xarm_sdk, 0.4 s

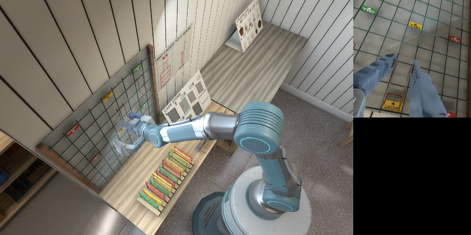R 713 115 570, 85 0 -53, 0 100 0, 38. Base. Camera 263 392 1467, 27 -42 -87, -82 -57 2
arm.set_servo_cartesian([712.9, 114.8, 569.5, 179.9, 58.1, -179.9])
arm.set_gripper_position(356)
base.move(0.0, 0.0, 0.0)

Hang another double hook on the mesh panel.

arm.set_servo_cartesian([750.2, 116.1, 572.2, 179.4, 55.8, -180.8])
arm.set_gripper_position(265)
